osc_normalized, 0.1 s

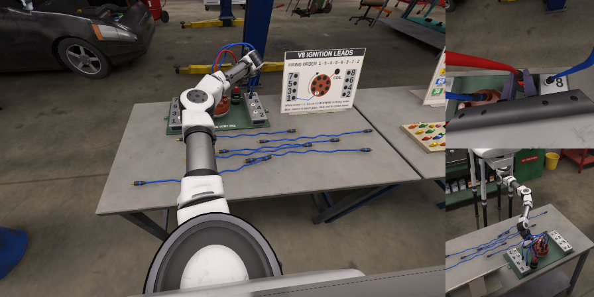R 1044 -169 158, 70 12 -71, 17 -98 1, 15. Base. Head -6 52. Camera 245 -8 611, 61 -6 -79, -11 -99 0

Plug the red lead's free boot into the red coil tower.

[0.001, 0.004, -0.025, 0.000, 0.000, 0.000, 0.99, 0.000, 0.000, 0.000, 0.000, 0.000]
